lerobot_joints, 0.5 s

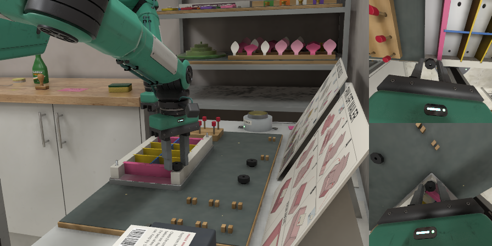R joints 78 7 -113 90 -103 66 -57, 490 61 897, 0 0 -100, -56 -83 0, 37. L joints 55 74 -99 129 52 -65 58, 334 341 896, 1 1 -100, -12 -99 -1, 37. Torso joints 790. Base. Camera 800 -799 1231, -31 92 -25, 95 31 -4
{"right_j1.pos": 78.0, "right_j2.pos": 6.6, "right_j3.pos": -112.7, "right_j4.pos": 90.2, "right_j5.pos": -103.4, "right_j6.pos": 66.4, "right_j7.pos": -57.0, "right_grip.pos": 34, "left_j1.pos": 54.8, "left_j2.pos": 74.1, "left_j3.pos": -99.0, "left_j4.pos": 129.4, "left_j5.pos": 51.8, "left_j6.pos": -65.4, "left_j7.pos": 58.1, "left_grip.pos": 34, "t1.pos": 789.7, "forward.pos": 0.0, "left.pos": 0.0, "turn_left.pos": 0.0}

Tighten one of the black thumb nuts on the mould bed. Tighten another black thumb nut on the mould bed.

{"right_j1.pos": 78.0, "right_j2.pos": 6.7, "right_j3.pos": -112.7, "right_j4.pos": 90.2, "right_j5.pos": -103.4, "right_j6.pos": 66.5, "right_j7.pos": -57.1, "right_grip.pos": 0, "left_j1.pos": 54.7, "left_j2.pos": 74.1, "left_j3.pos": -99.0, "left_j4.pos": 129.5, "left_j5.pos": 51.8, "left_j6.pos": -65.3, "left_j7.pos": 58.2, "left_grip.pos": 0, "t1.pos": 789.7, "forward.pos": 0.0, "left.pos": 0.1, "turn_left.pos": 0.0}
